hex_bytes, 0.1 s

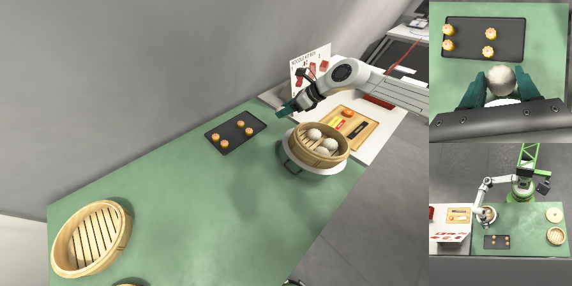R 287 393 478, -42 85 33, 62 0 79, 51. Base. Head -24 52. Camera 577, 0 79 61, 100 0 0

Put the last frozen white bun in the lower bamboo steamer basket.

7857A87768697FA733767800800800800800
